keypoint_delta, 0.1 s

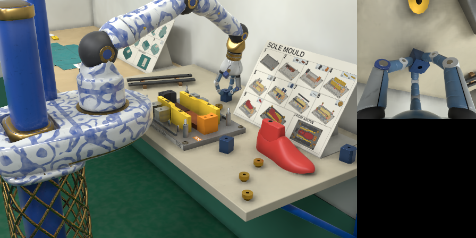R 187 628 1720, -12 98 15, -63 -19 75, 27, tips 0 -16 143, 23 7 145, -23 9 145. Base. Camera 1487, -1 40 92, 100 1 0

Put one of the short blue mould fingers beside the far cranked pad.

R500489500490498511509504489t500514492i471489482m530488482 B500500500
